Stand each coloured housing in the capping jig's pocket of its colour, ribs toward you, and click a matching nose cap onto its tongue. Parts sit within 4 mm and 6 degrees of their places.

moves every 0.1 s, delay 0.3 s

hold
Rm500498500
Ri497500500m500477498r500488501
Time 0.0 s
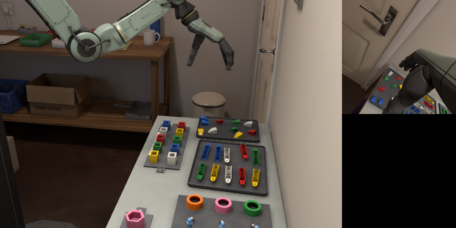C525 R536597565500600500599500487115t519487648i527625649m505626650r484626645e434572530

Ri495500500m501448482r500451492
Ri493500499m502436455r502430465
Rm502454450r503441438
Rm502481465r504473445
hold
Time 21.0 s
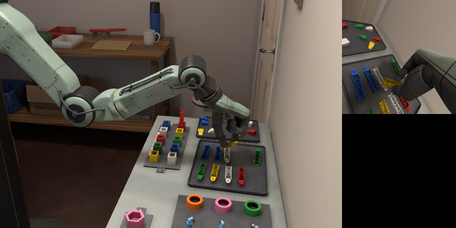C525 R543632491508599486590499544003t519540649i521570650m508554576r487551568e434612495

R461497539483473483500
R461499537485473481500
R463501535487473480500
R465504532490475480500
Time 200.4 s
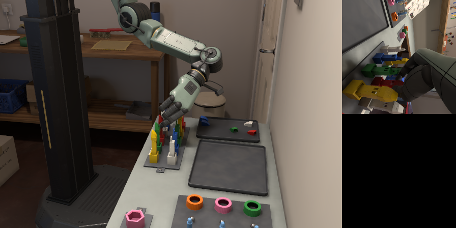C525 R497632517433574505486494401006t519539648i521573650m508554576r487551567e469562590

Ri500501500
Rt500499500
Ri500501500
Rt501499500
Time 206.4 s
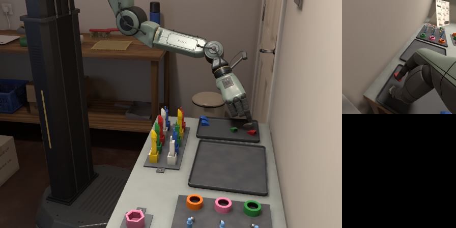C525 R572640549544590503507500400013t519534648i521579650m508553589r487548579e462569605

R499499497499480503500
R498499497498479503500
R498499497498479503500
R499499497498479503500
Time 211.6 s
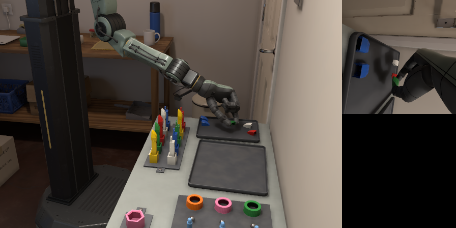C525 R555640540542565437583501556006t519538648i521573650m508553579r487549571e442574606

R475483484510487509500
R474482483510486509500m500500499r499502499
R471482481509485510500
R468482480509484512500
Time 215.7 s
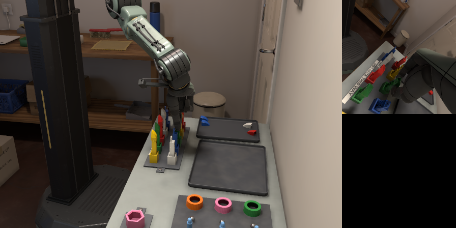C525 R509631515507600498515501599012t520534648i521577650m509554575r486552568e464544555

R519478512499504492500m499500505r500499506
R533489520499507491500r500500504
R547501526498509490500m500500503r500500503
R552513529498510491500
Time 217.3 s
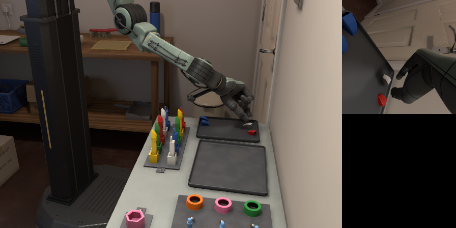C525 R573641550563571470542501591013t520534648i521579650m508552589r487549579e466562587

hold
hold
hold
hold
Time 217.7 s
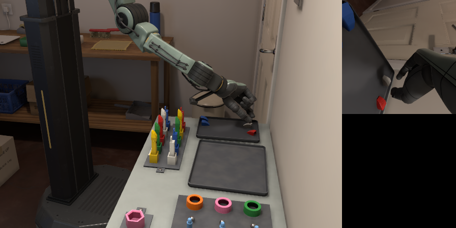C525 R574642551565570469543500590013t520534648i521579650m508552589r487549579e466562587

R500504500
R500508500500499500500
R500510499
R501510499
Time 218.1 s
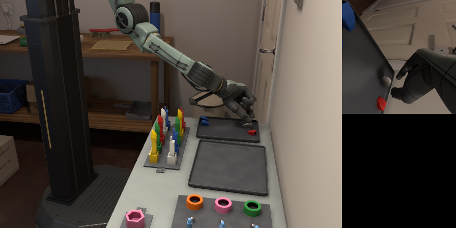C525 R574643551565570469543500590013t520534648i521579650m508552589r487549579e467562587

R500510500
R500507500i500497500
R499504500t500504501i501494500
R500502500i501494500
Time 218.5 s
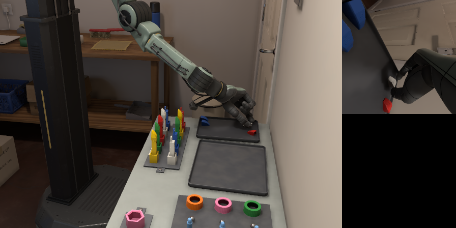C525 R575648551565569470542500591013t520534648i521579650m508552589r487549579e470559584

Rt500504500i501493500
Rt500506500i501493500
Rt500504499i500495499
Rt501508498i501493497m500500498r500500498
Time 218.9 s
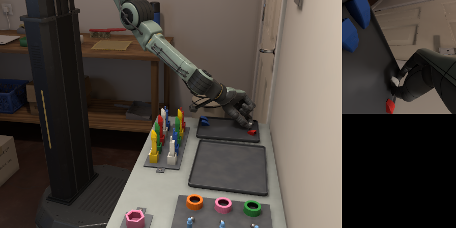C525 R575649551565569470542500591008t520537649i521574651m508552589r487549579e472558583

R500500500t501511496i502489495m500500496r500500496
R499493500i502489496
R498487500500501500500t500508498i501492498m500500496r500500497
R492487499500506500500t500505499i500496499m500500496r500500497
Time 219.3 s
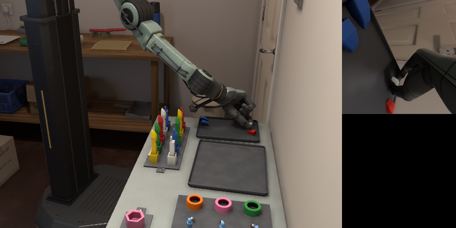C525 R575649551565570470542500591006t520538649i521573650m508552587r487549577e471558583

R487489497500510500500m500500496r500500497
R484490497500512500500t501506498i501494498m500500496r500501497
R481490495500513499500t501506499m500501497
R470492492499515499500t501507498r500501498
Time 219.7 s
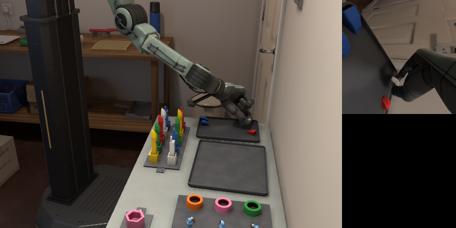C525 R571644550562570465549500587006t519538649i521573650m508552582r487549573e462565590

R460495490499517500500t501508498i501492498m500501499r500501498
R462503490500515500500t501509498m500500498r500501498
R470512492500512499500t501510498i501490498m500500497r500501498
R482517495499507500500t501509498i501491498r500501498
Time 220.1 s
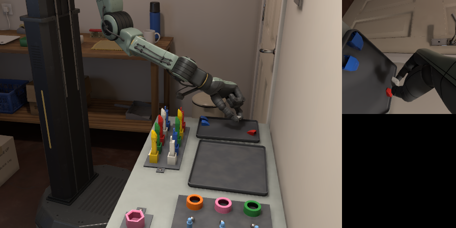C525 R558640546553570452568500574006t519538649i521573650m508553579r487550571e446573601

R494518498i501490497
R499514499i501491497m500501499
R500510500t501505498i501495498
R500505500t501505499m500500502r500499501
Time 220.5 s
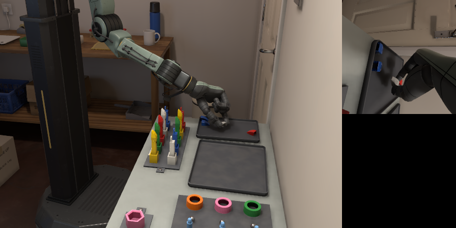C525 R549646543547569446575500566006t519538649i521573651m508553577r486551568e441574605

R500501500m500499503r500499502
Rm500499503r500499503
Rm500499502
Rt501504499i500496499
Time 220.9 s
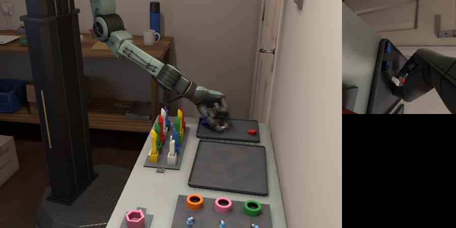C525 R549649543547569446575500566007t519538649i521573650m508554578r487551569e442574604

R500500500501500500500t500502500i500498500m500501500r500500499
R500500500502500501500t500499500i500501500m500501499
hold
Rt500499500i500501500
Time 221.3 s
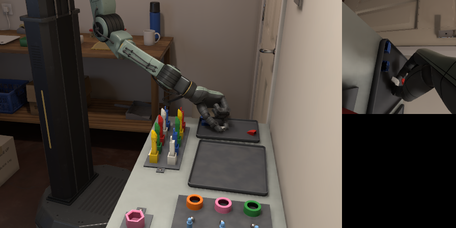C525 R549649543547570446575500566007t520537649i521574650m508553579r487550571e442574604

Rt500499500i500501500
Rt500497500i500503500
Rt500497500i499504500
R500499500i499504500
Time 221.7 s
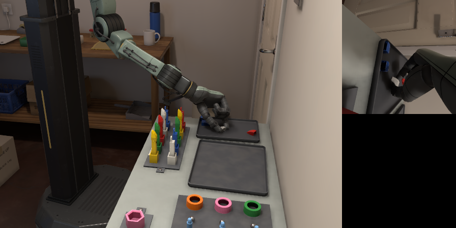C525 R549649543546571447575500566009t519536649i521575650m508554579r487550570e442574604

R500492500500501500500
R500485501499502499500m500499504r500499503
R501485501501507501500m500498505r500499506
R502488501504512503500i500499500m500500503r500499507
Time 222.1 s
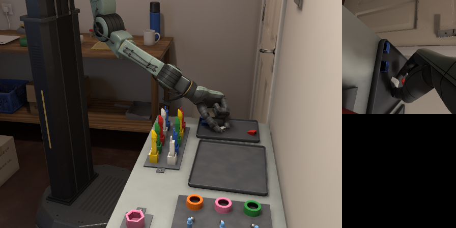C525 R549647543546571447576500565014t519533649i520579650m508554579r487550570e441574605

R502489501505515504500i500499500m500500503r500499506
R502491501506516504500m500500503
R503493500507516503500t500501500m500500503r500500502
R502495500507517502500m500500503
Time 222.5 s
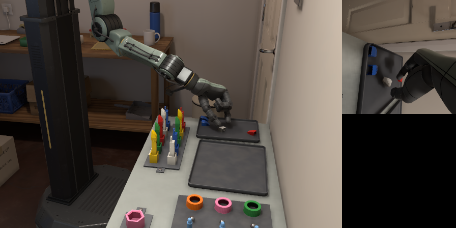C525 R549642543535575443585500552014t519533649i520579650m508553583r487549577e439575608

R502496500507517502500r500500501
R502497500507518502500m499500503
R502497500508519501500m499500503
R502497500508519501500
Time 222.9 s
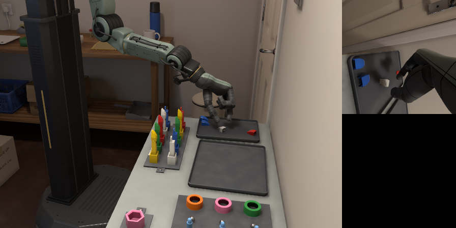C525 R549640543517582445596500529013t519534649i520579650m508552587r487549579e441575609

R502497499509520501500
R501498499510522500500
R501498499511524499500
R501497498511526497500
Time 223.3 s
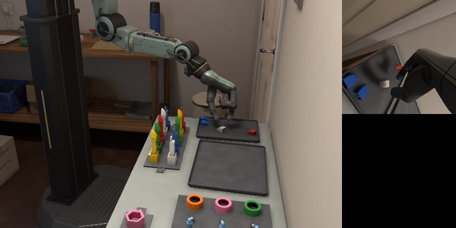C525 R549639544500589454600500500013t519534649i520579650m508552590r487548580e445574608

R500498499511527496500
R499499499511529495500
R499498498511530493500
R498498499511530492500
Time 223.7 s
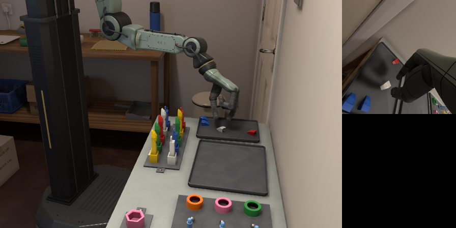C525 R549638544489595472592500461013t519534649i520579650m508552590r487548580e450573606

R497499499510531490500
R497499499509532489500
R496499500507532488500
R496499501505531488500
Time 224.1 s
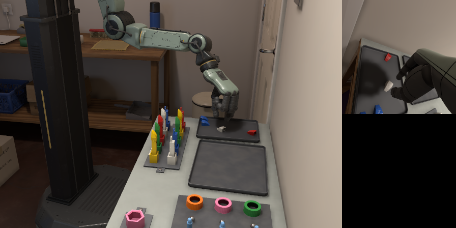C525 R548638544493600494564500423013t519534649i520579650m508552590r487548580e452572606

R495499502504530488500
R496499502502530487500
R496501502501529487500
R496502503500528488500
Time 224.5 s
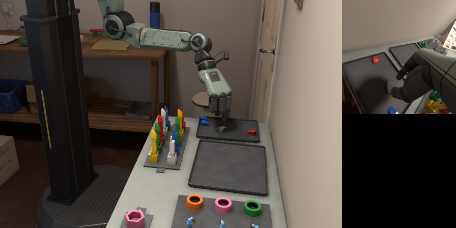C525 R547637545512599502521500402013t519534649i520579650m508552590r487548580e451572607

R497501504498527488500
R498501504497527489500
R498503504496527490500
R498504504495526490500
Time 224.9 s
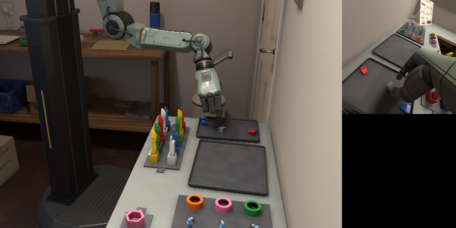C525 R546637546531595493477500403013t519534649i520579650m508552590r487548580e451573610

R499506505494526490500
R499507505493525491500
R500507504494519494500
R500508502497512496500
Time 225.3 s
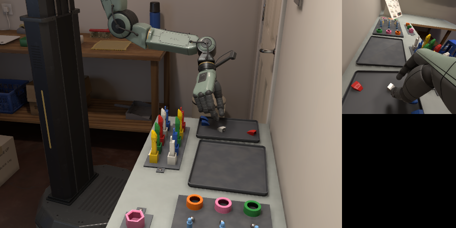C525 R545639547538588471440500420013t519534649i520579650m508552590r487548580e458571611

R500505501499507498500
hold
R500500500
hold
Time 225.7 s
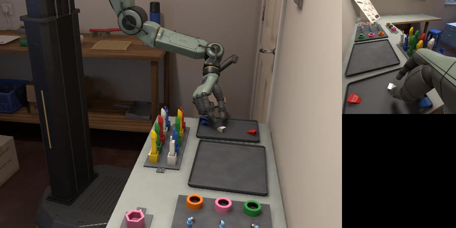C525 R545642547537583458425500434013t519534649i520579650m508552590r487548580e466568611

R500500499
R502503496498498499500
R505507493496497497500
R506510492496497496500
R505511493496496495500
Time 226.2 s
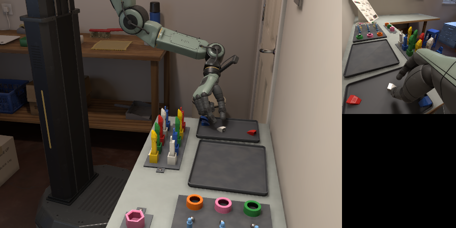C525 R545642547537583458425500434013t519534649i520579650m508552590r487548580e466568610

R503511496497497497500
R501510498498499499500t500503500i500498500
R501506499t500506500i500494500
R500504500t500506500i501494500
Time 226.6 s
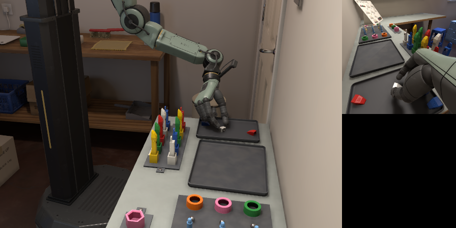C525 R548646543544577455428500430013t519534649i520579650m508552590r487548580e468567610

Rt500506500i501494500
Rt500503499i501497499
Rt500507498i501493498m500500498r500500498
Rt500511496i501490496m500500496r500500496
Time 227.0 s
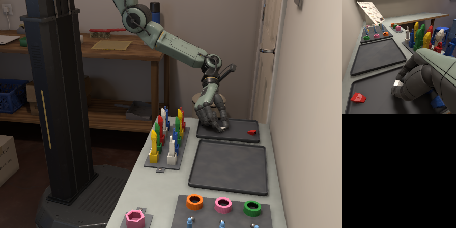C525 R549649543545576454429500430007t520538649i521575651m508552590r487548580e469566609

R499500500i501490497
R498493499501499501500t500512497i502489497m500500496r500500496
R497486496502499502500t500508498i501492498m500500496r500500497
R492484489505496506500t501505499i501494499r500500497
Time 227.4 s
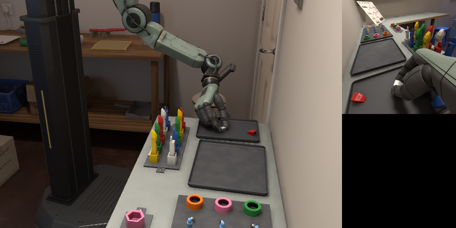C525 R549649543545577454429500430005t520539649i521574650m508552587r487548577e469566609

R487486480509492510500m500500496r500501497
R484487476511491512500
R482485472511491513500m500501498r500501499
R479483469511490514500t501507498
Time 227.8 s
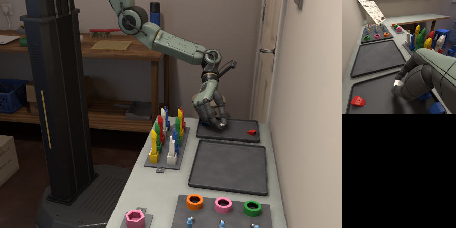C525 R546643540541582461432499426005t519539649i521574651m508552583r487548573e462569608

R477482467511490516500r500501500
R475479465510490517500i501492498m500500499r500501499
R474477462510489518500t501508498i501491497m500500498r500501498
R472476459510488520500t501509498i501490497m500500497r500501498
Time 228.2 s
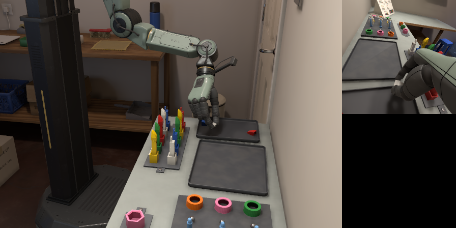C525 R536637528527595482444500417006t520539649i521574651m508553580r487550571e459569602

R471476458510488521500t501511497i501489497r500501498
R471477459509487522500m500501498r500501498
R471480459508487523500
R472490462506488522500t502511497
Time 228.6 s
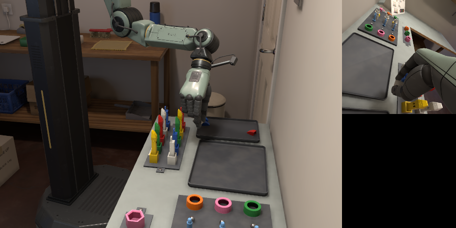C525 R523627511500600500459500409006t520539649i521574650m508553578r487551569e463565590

R476500467504490519500
R484507477503493513500
R491509487501495508500
R496506496
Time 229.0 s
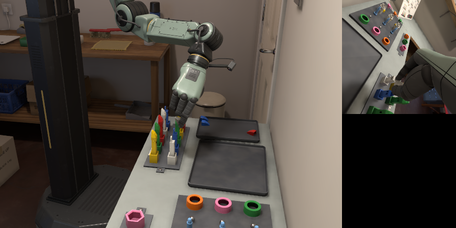C525 R509620493467594509477501403006t520539649i521574651m508554576r487552568e469556577

Rt501510498i501490497m500500499
Rt501506499i501493498
Rt501505499i501495499m500499502r500499502
Rt501507498i501493498m500499503r500499503
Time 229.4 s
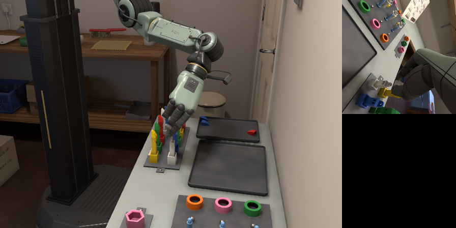C525 R505623488457590508482501402006t520539649i521574651m508554576r487552568e471554574

R501501500498499501500t501510497i501491497m500499502r500499501
R502501502496498501500t501510497i501490497m500500499r500500499
R502505503496498501500
R501508502496498501500m500501498r500501498
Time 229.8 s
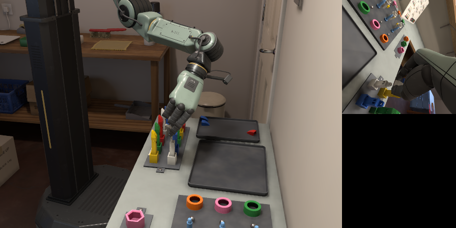C525 R505623488457590507483500402006t520539649i521574651m508553578r487551570e471554574

R501511501
R501511500
R502510499
R502510500
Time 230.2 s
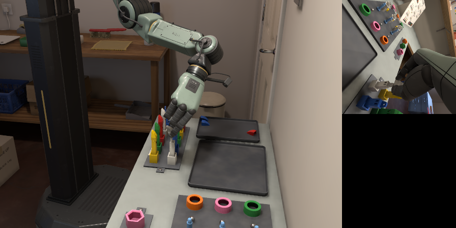C525 R506626489455589501486494401006t520539649i521574650m508554576r487551568e471555576

R502509500
R501507500
hold
R500501500t503511497i502489496
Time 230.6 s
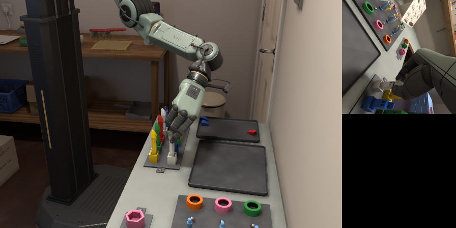C525 R506630489455589501486494401006t520539649i521574650m508554576r487552567e473553575

Ri502489497
Rt502510498
Ri501490497
hold
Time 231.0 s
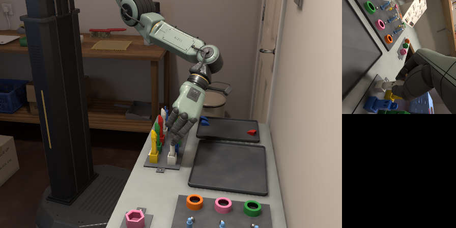C525 R507631489455589501486494401006t520539649i521574650m508554576r487552567e473553575

Rt502507498i501492498
R500500500500500499500t501502499i501497499
R500500500500500498500t500499500i500501500
hold
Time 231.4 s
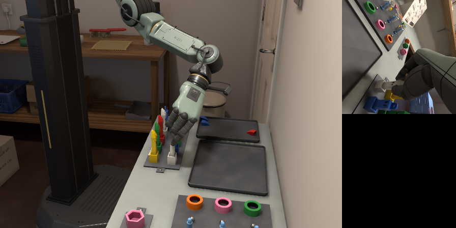C525 R507631489455589501486494401006t520539649i521574650m508554576r487552567e473553575

Ri500501500
Rt500499500i500501500
Rt500497500i500503500
Rt500495500i499504500
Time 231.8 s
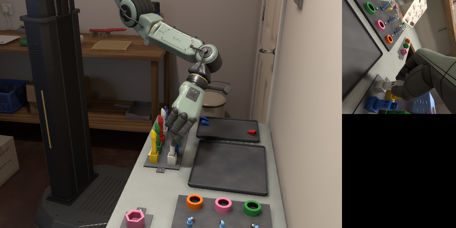C525 R507631489457590501486494401008t520538649i521576650m508554576r487552567e472554575

R500498500i499503500m500500502r500499503
R502491500500500501500t500498500i500501500m500501505r500497507
R504485501500498502500m500499505r500497508
R506485505500492501500i500499500m500498509r500498508
R506488509500486500500
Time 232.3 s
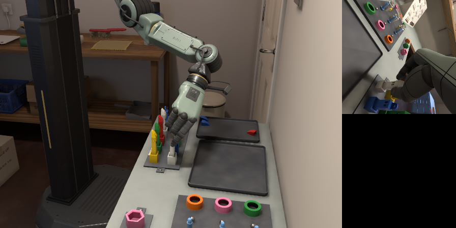C525 R507630489456590501486494401015t519533649i520580650m508554577r487551569e472554575

R505489511500483499500m500501504r500500503
R505491513501480498500m500500503r500500502
R505495516501476499500t500501500m500500503
R505497517501473499500m500500502
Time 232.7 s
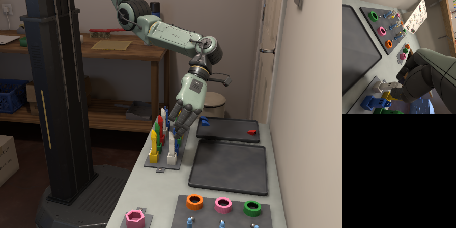C525 R509624491456590494501494400014t519533649i521579650m508552586r487548578e466561583

R505498520501470498500m500500501
R506499523502468498500m500500501
R506500523502468498500
R506501522502470498500
